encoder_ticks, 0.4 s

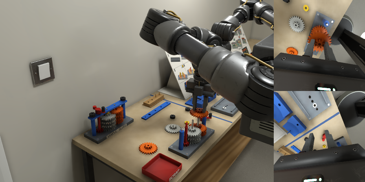R joints 108 41 -117 134 -70 0 110, 397 -269 932, 0 0 -100, -94 34 0, 35. L joints 105 -10 -104 111 -69 8 130, 367 -48 944, 0 0 -100, -99 -17 0, 30. Torso joints 732. Base. Camera -69 867 1487, 58 -69 -42, -77 -64 -2
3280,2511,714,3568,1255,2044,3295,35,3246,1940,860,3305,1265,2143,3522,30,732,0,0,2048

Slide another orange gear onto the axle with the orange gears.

3281,2512,715,3568,1255,2046,3295,35,3241,1934,842,3300,1280,2134,3520,0,731,0,0,2048
